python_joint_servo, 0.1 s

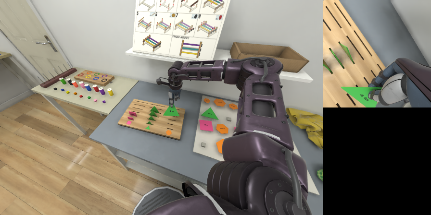R joints 109 60 -119 99 -89 75 -113, 465 -285 129, -44 25 -86, 74 -45 -51, 0, tips 12 32 105, 20 43 106, 5 44 106, -8 36 48, -18 35 43. Torso joints 637. Base. Head -28 47. Camera 121 -40 558, 60 -32 -73, -47 -88 0
arm.servo_j([1.904, 1.050, -2.084, 1.720, -1.552, 1.300, -1.964])
arm.gripper.move(0.000)
arm.move_thumb(0.012, 0.032, 0.105)
arm.move_index(0.020, 0.043, 0.106)
arm.move_middle(0.005, 0.044, 0.106)
arm.move_ring(-0.008, 0.036, 0.048)
arm.move_little(-0.018, 0.035, 0.043)
torso.move(0.637)
base.move(0.000, 0.000, 0.000)
head.move(-0.489, 0.819)

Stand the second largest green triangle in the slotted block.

arm.servo_j([1.930, 0.895, -2.115, 1.545, -1.512, 1.276, -1.936])
arm.move_thumb(0.012, 0.039, 0.103)
arm.move_index(0.019, 0.040, 0.105)
arm.move_middle(0.005, 0.040, 0.104)
arm.move_ring(-0.008, 0.036, 0.049)
arm.move_little(-0.018, 0.035, 0.045)
head.move(-0.491, 0.819)
